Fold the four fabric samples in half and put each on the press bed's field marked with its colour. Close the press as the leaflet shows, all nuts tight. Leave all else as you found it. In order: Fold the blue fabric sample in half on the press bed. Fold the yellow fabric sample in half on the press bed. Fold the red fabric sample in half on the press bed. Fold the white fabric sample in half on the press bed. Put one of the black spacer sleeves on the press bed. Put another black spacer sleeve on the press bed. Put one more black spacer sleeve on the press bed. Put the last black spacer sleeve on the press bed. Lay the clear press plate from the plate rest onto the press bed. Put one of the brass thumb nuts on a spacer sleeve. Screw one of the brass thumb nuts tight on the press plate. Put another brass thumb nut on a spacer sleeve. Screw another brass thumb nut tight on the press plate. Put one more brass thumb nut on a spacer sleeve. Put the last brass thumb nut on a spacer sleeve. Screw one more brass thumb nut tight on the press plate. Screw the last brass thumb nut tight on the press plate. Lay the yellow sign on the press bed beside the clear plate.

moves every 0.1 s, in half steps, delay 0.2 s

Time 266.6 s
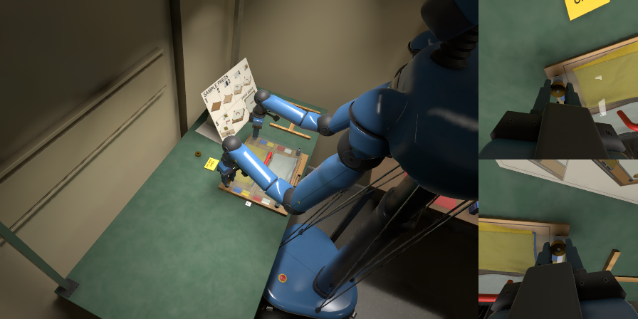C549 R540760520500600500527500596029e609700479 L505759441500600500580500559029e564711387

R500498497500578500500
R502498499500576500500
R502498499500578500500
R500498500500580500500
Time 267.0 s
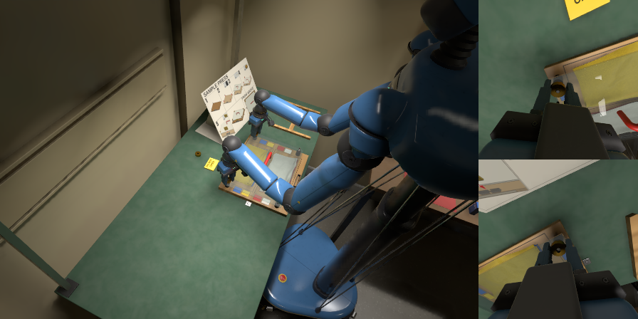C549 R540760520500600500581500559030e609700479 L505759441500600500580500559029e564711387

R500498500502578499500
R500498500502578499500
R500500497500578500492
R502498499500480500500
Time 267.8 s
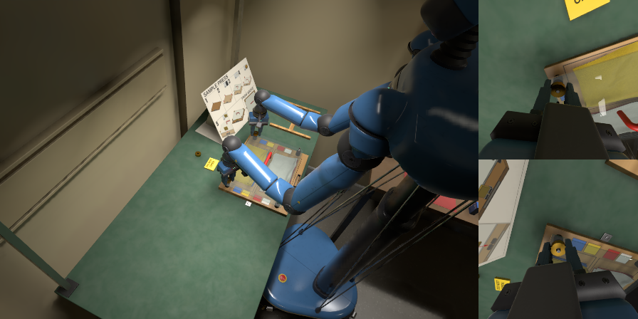C549 R540760520500600500599500512027e609700479 L505759441500600500580500559029e564711387

R502498499500500500518
hold
hold
hold
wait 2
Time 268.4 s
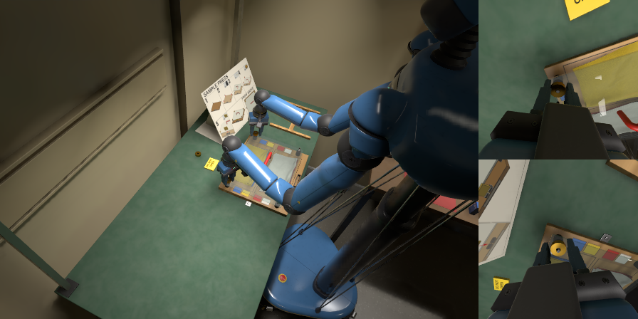C549 R540760520500600500599500512045e609700479 L505759441500600500580500559029e564711387

R500500500
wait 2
R502498499500498500500
R502498499500466500500
R501500502500422500500
R501500502500398500500
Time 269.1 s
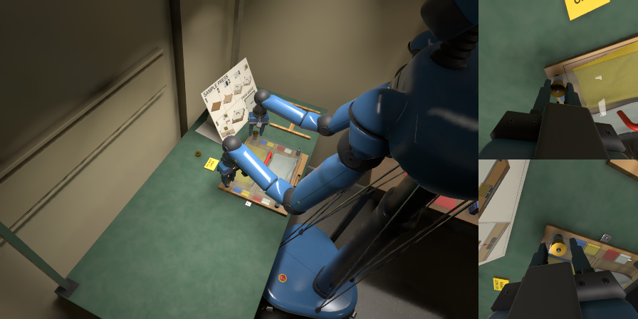C549 R540760520500600500599500516045e609700479 L505759441500600500580500559029e564711387

R500498500500392500500
R500498500500392500500
R502498499500426500500
R502498499500470500500
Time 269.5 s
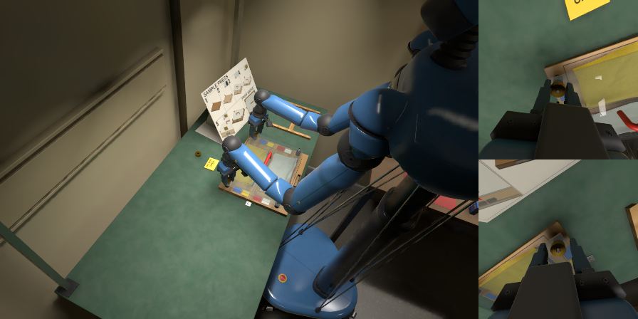C549 R540760520500600500560500580045e608700479 L505759441500600500580500559029e564711387

hold
hold
hold
R502500499500500500493
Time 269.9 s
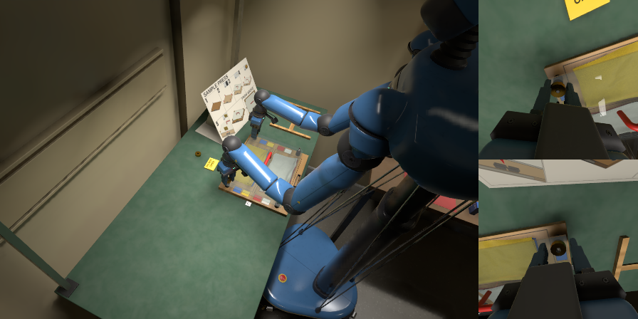C549 R540760520500600500539500592045e609700479 L505759441500600500580500559029e564711387

hold
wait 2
R500498500500500500493
hold
R500498500500500500493
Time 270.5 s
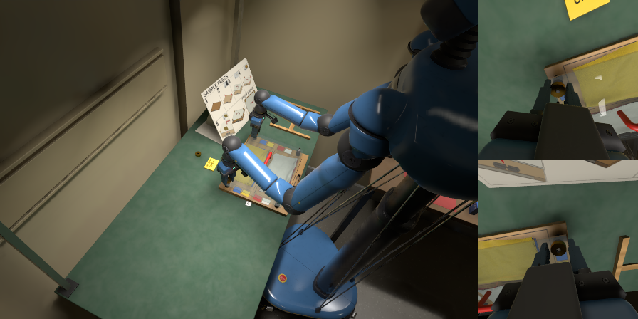C549 R540760520501600500539500592032e608700479 L505759441500600500580500559029e564711387

hold
hold
hold
R502500499500500500493
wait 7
R502500499500502500500
R502498499500510500500
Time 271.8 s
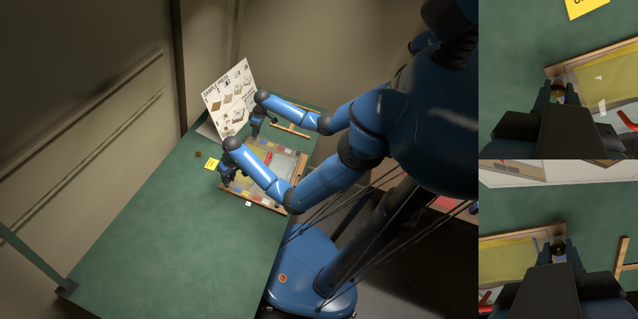C549 R540760520501600500539500592029e608700479 L505759441500600500580500559029e564711387

R502498499500518500500
R500498500500522500500
R500498500501522502500
R500498500501522502500
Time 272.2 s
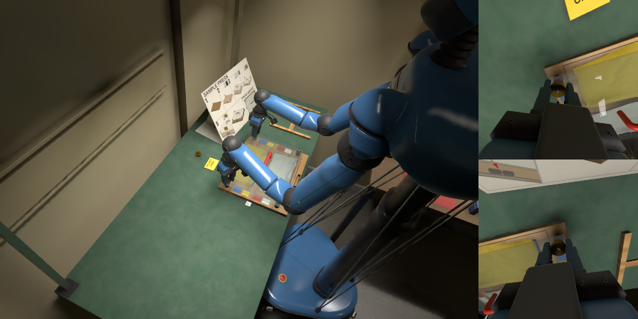C549 R540760520501600500550500587029e608700479 L505759441500600500580500559029e564711387

R500498500500522500500
R500498500500520500500
R502500499500520500492
R502500499500522500500
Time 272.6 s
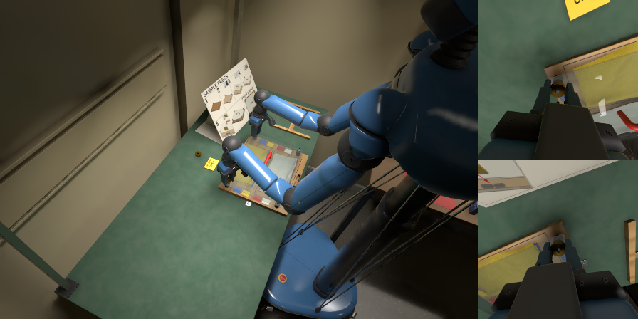C549 R540760520500600500563500578028e608700479 L505759441500600500580500559029e564711387

R502500499500522500500
R502498499500518500500
R500498500500514500500
R500498500500510500500
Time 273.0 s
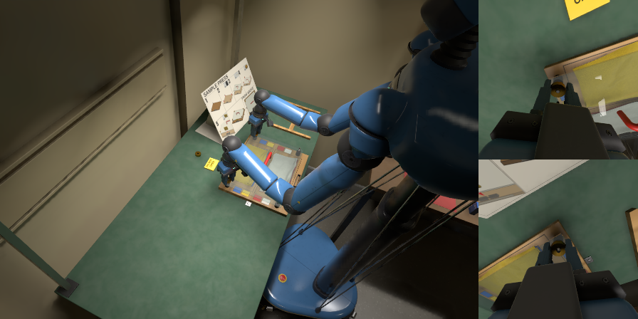C549 R540760520500600500573500568029e609700479 L505759441500600500580500559029e564711387

R500498500500508500500
R502498499500498500500
hold
hold
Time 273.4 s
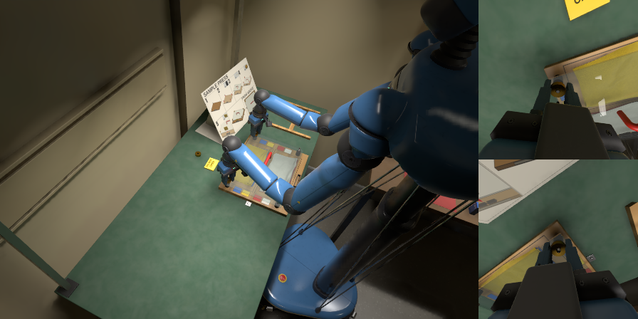C549 R540760520500600500575500566029e608700479 L505759441500600500580500559029e564711387

hold
hold
R502498499500500500517
hold
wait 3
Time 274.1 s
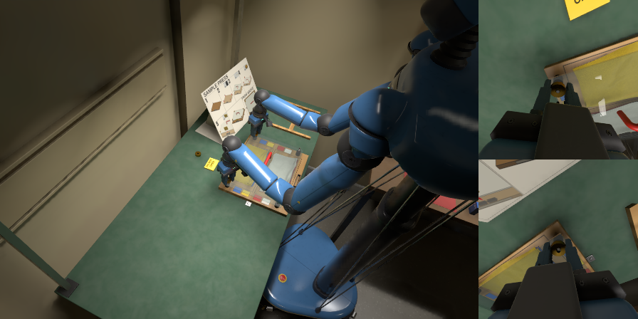C549 R540760520501600500575500566039e608700479 L505759441500600500580500559029e564711387

hold
hold
R500500500500486500500
R500500500500446500500
R500498500500416500500
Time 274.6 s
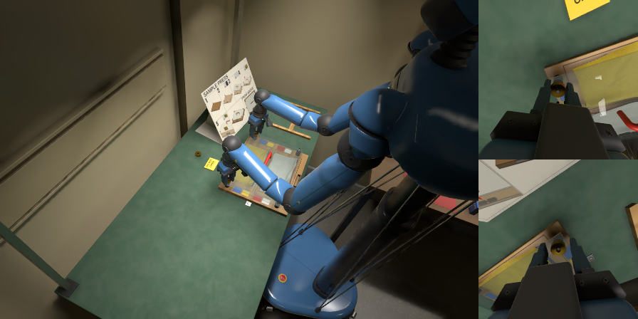C549 R540760520501600500568500573045e608700479 L505759441500600500580500559029e564711387

R502498499500440500500
hold
hold
R501498502500500500500
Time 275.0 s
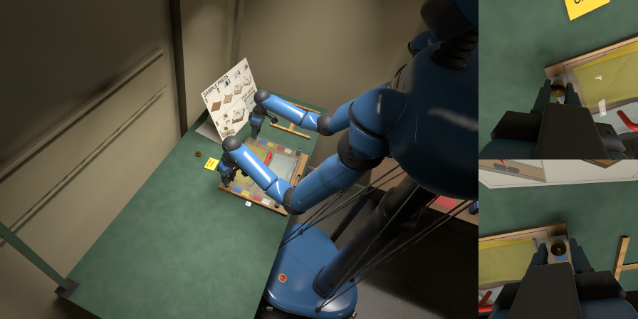C549 R540760520501600500539500592045e608700479 L505759441500600500580500559029e564711387

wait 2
R502500499
hold
R502500499500500500460
R500498500500500500460
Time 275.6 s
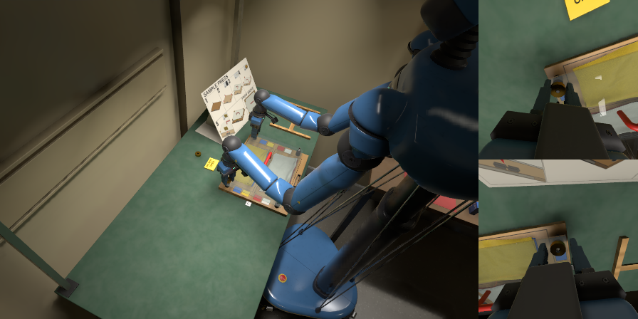C549 R540760520501600500539500592045e608700479 L505759441500600500580500559029e564711387

R500498500500500500460
hold
R502500499500500500460
hold
hold
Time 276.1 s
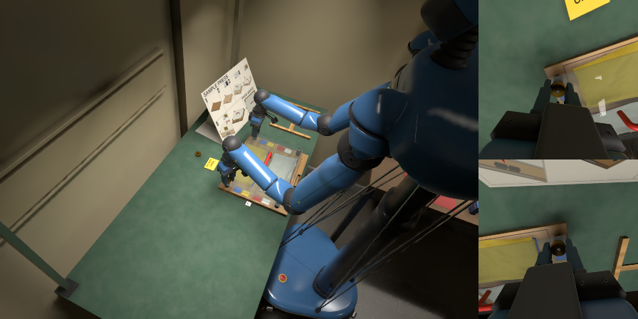C549 R540760520501600500539500592029e608700479 L505759441500600500580500559029e564711387

hold
hold
hold
R502498499
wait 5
R502498499500506500500
R502498499500514500500
R500498500501518502500
R500498500501520502500
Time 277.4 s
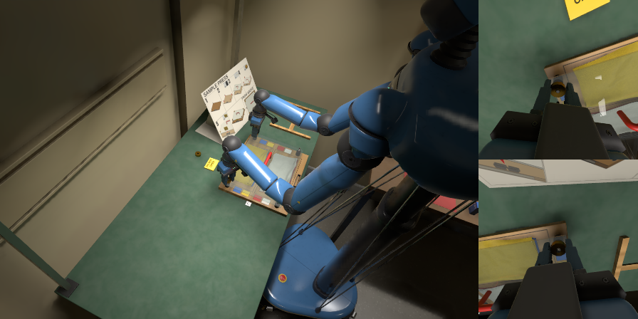C549 R540760520501600500542500591029e608700479 L505759441500600500580500559029e564711387

R500498500500522500500
R500498500500522500500
R502498499500522500500
R502498499500522500500
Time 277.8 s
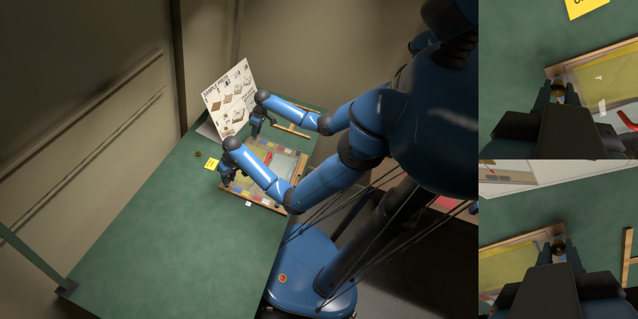C549 R540760520500600500557500582028e608700479 L505759441500600500580500559029e564711387

R502498499500520500500
R500498500500520500500
R500498500500522500500
R500498500500518500500
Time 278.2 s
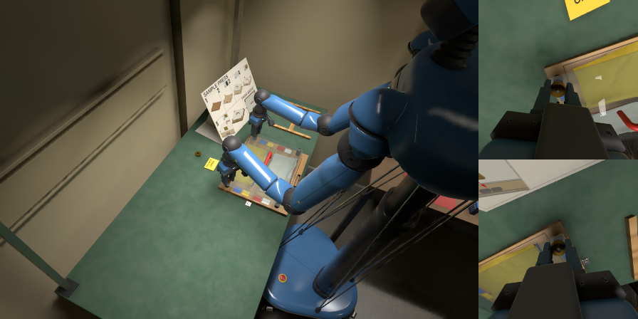C549 R540760520501600500569500573027e608700479 L505759441500600500580500559029e564711387

R502500499500512500500
R502500499500510500500
R502500499500510500500
R502500499500510500500
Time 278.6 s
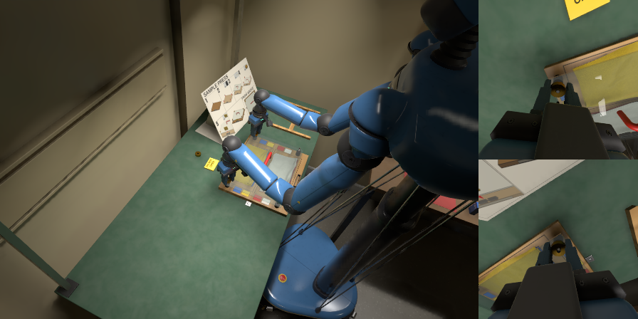C549 R540760520501600500575500567028e608700479 L505759441500600500580500559029e564711387

R502498499500510500500
R500498500500508500500
R500498500500508500500
R502498499500500500500
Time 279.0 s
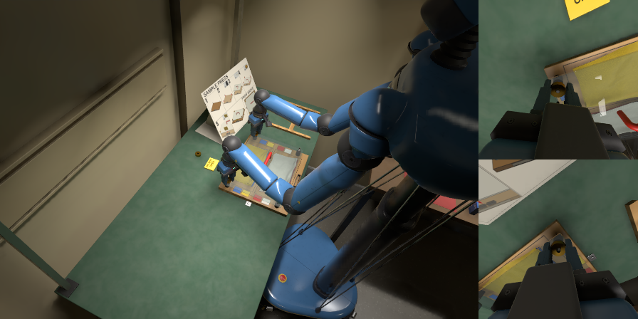C549 R540760520501600500578500562028e608700479 L505759441500600500580500559029e564711387

hold
hold
hold
hold
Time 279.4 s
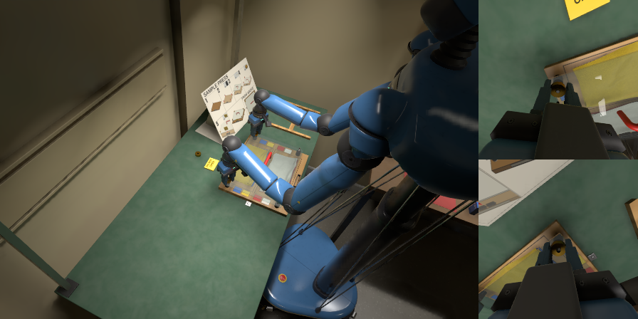C549 R540760520501600500579500562028e608700479 L505759441500600500580500559029e564711387

R502498499500500500517
hold
hold
hold
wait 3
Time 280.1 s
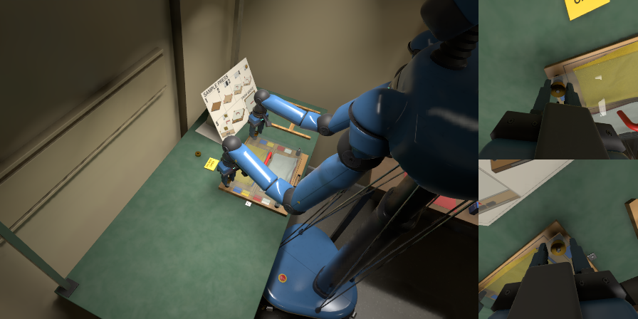C549 R540760520501600500579500562045e608700479 L505759441500600500580500559029e564711387

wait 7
L502498499500508500500
L502498499500520500500
L502498499500528500500
L502498499500530500500
L502498499500530500500
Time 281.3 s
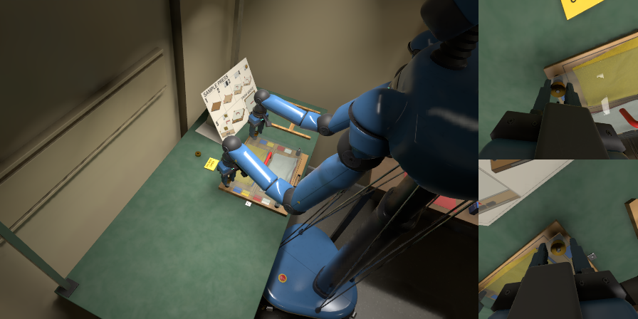C549 R540760520501600500579500562045e608700479 L505759441500600500586500551029e564711387

L502498499500530500500
L502498499500530500500
L502498499500530500500
L502498499500530500500
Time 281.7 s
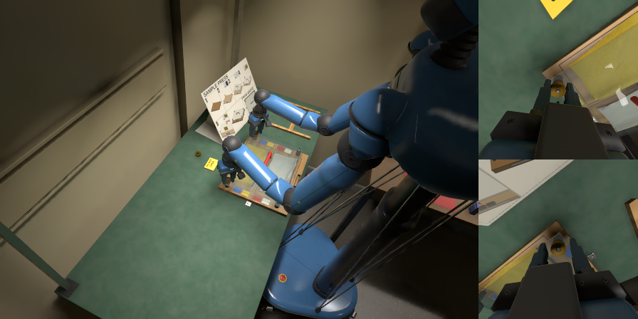C549 R540760520501600500579500562045e608700479 L505759441500600500595500530029e564711387

L502498499500530500500
L502498499500530500500
L502498499500530500500
L502498499500530500500
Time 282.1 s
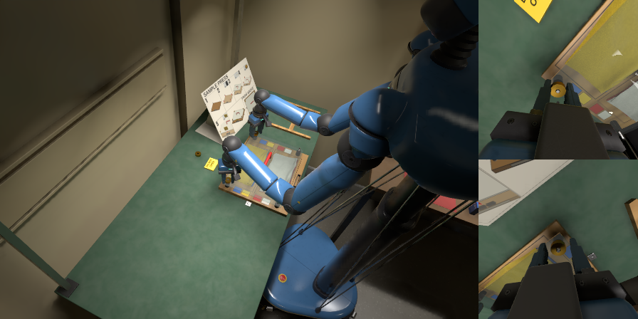C549 R540760520501600500579500562045e608700479 L505759441500600500600500504029e564711387

L502498499500530500500
L502498499500528500500
L502498499500528500500
L502498499500530500500
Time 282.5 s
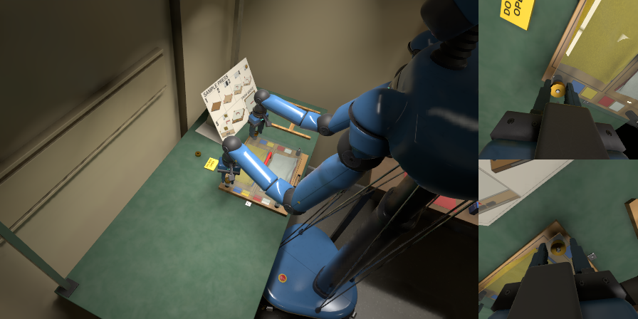C549 R540760520501600500579500562045e608700479 L505759441500600500599500484029e564711387

L502498499500530500500
L502498499500524500500
hold
hold
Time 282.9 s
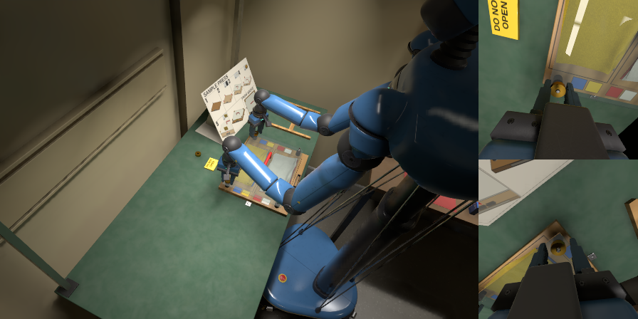C549 R540760520501600500579500562045e608700479 L505759441500600500593500462029e564711387

hold
L502498499500516500500
L502498499500544500500
L502498499500562500500
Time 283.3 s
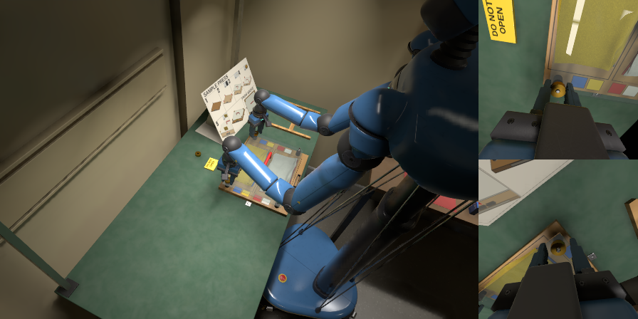C549 R540760520501600500579500562045e608700479 L505759441500600500591501458029e564711387

L502498499500568500500
L502498499500570500500
L502498499500570500500
L502498499500568500500
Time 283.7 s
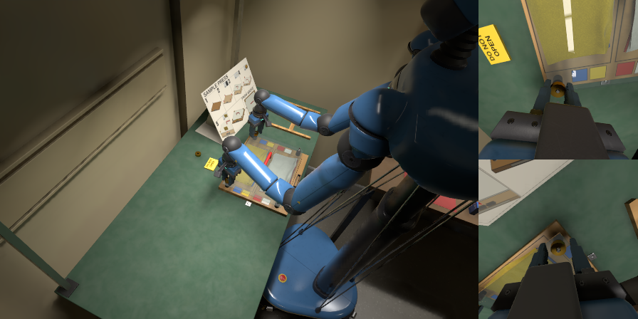C549 R540760520501600500579500562045e608700479 L505759441500600501557500418029e564711387

L502498499498568501500
L502498499498570501500
L502498499500570500500
L502498499500564500500
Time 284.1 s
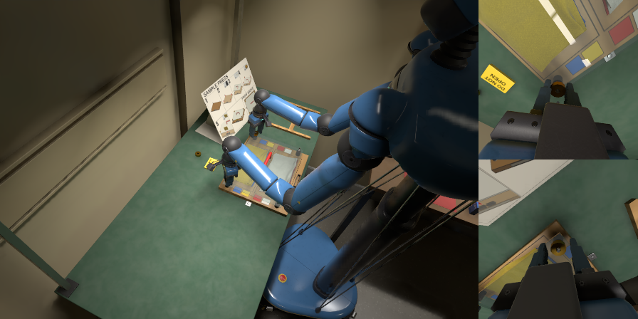C549 R540760520501600500579500562045e608700479 L505759441500600500514500401029e564711387

L502498499500538500500
L502498499500512500500
L502498499500502500500
hold
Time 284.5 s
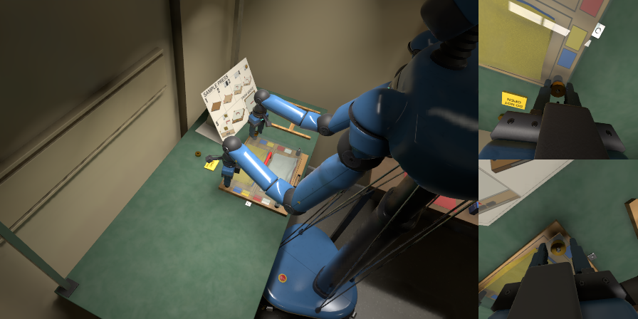C549 R540760520501600500579500562045e608700479 L505759441500600500477500403029e564711387

L502498499500500500516
hold
hold
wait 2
R500500500 L500500500
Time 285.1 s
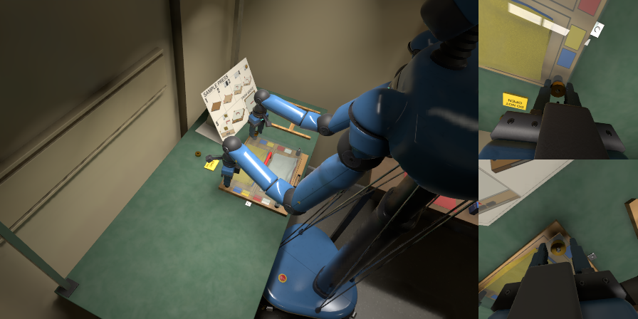C549 R540760520501600500579500562045e608700479 L506759441500600500476500403041e564711387

hold
hold
hold
hold
L500498500500476500500
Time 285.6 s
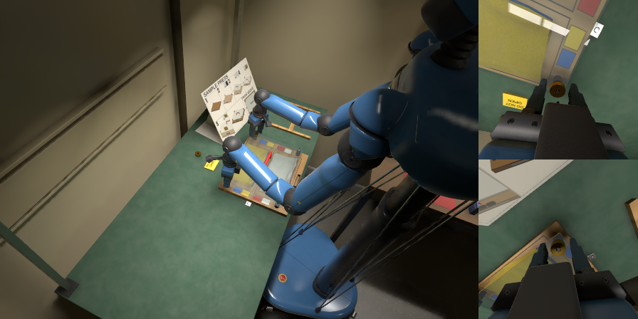C549 R540760520501600500579500562045e608700479 L506759441500600500477500403045e564711387

L500498500500432500500
L500500500500402500500
L500500500500396500500
L500500500500394500500
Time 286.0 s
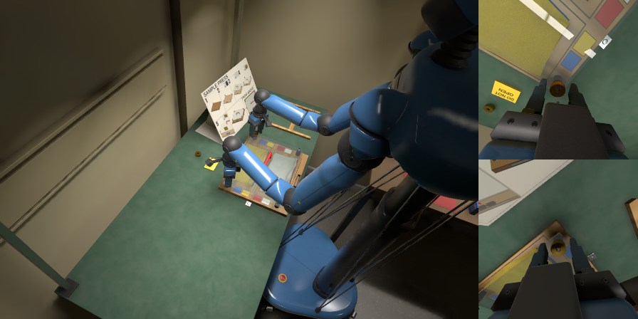C549 R540760520501600500579500562045e608700479 L506759441500600500521500402045e564711387

L500500500500394500500
L499500498500394500500
L499498498500394500500
L500498500500394500500
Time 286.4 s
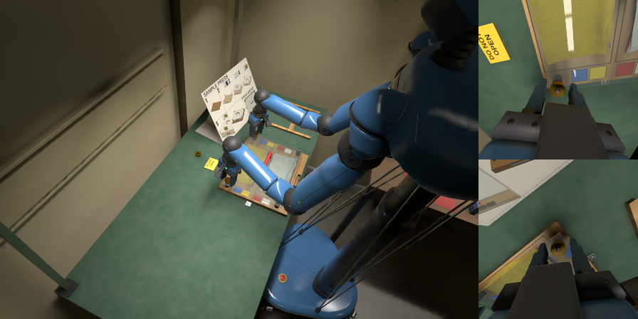C549 R540760520501600500579500562045e608700479 L505759441499600500585500448045e564711387

L501500502500394500500
L500500500500394500500
L500500500500394500500
L500500500500394500500
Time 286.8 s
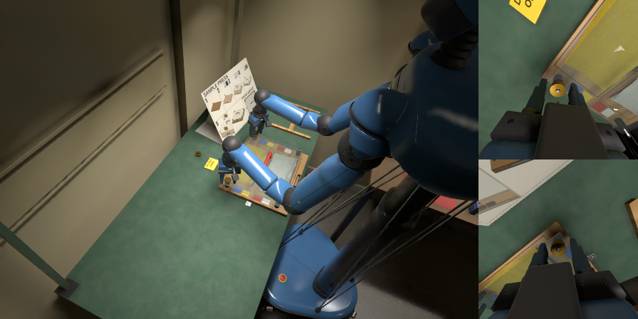C549 R540760520501600500579500562045e608700479 L505759441500600500593501536045e564711388

L500498500500394500500
L500498500500394500500
L502500499500404500500
L503500500500444500500
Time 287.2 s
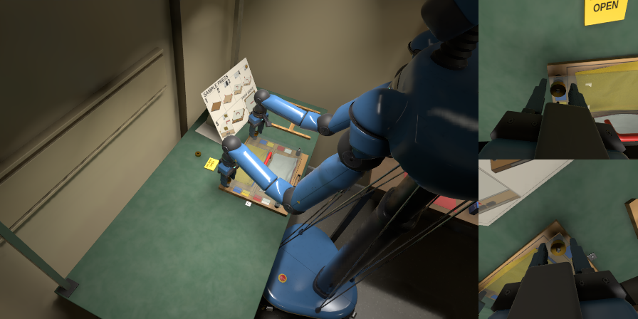C549 R540760520501600500579500562045e608700479 L505759441500600499539501592045e564711388

L501498502501482502500
L500498500
hold
hold
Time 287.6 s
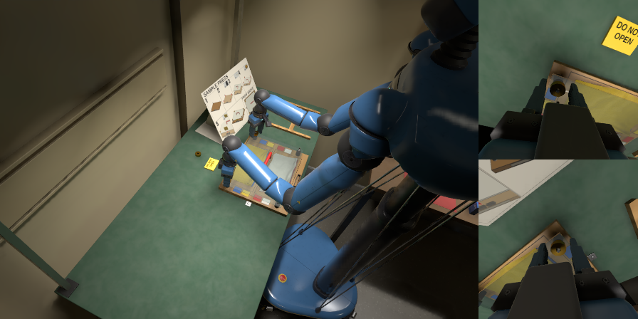C549 R540760520501600500579500562045e608700479 L505759441500600500523500597045e564711388

L500500500500500500493
hold
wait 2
L500500500500500500493
hold
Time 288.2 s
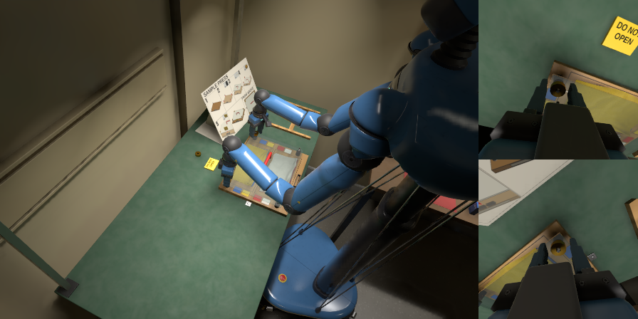C549 R540760520501600500579500562045e608700479 L505759441500600500523500597038e564711388

L500500500500500500493
hold
hold
hold
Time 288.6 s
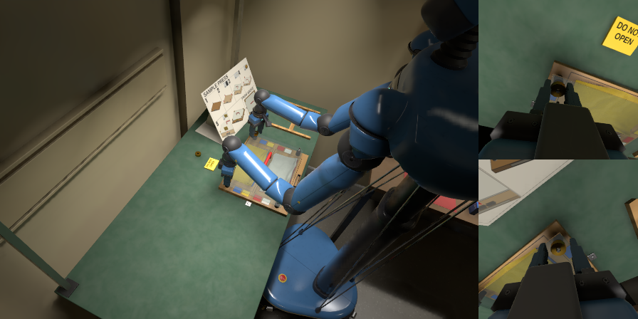C549 R540760520501600500579500562045e608700479 L505759441500600500523500597029e564711388

L500498500500500500493
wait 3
L500498500500508500500
L500498500500538500500
L500498500500564500500
L500498500500576500500
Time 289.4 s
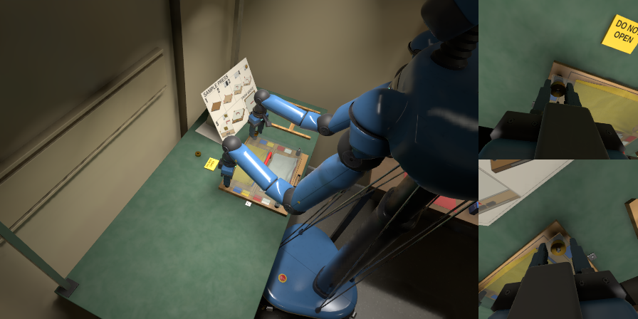C549 R540760520501600500579500562045e608700479 L505759441500600500535500594029e564711388

L500498500500578500500
L500498500499578498500
L500498500499578498500
L500498500500576500500
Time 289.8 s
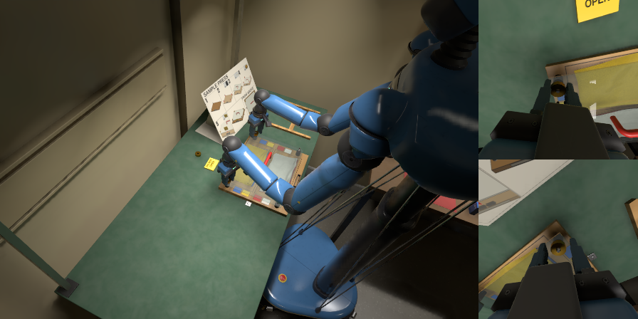C549 R540760520501600500579500562045e608700479 L505759441500600500581500558029e564711388

L500498500501576502500
L500498500500578500500
L500498500500578500500
L500498500500578500500
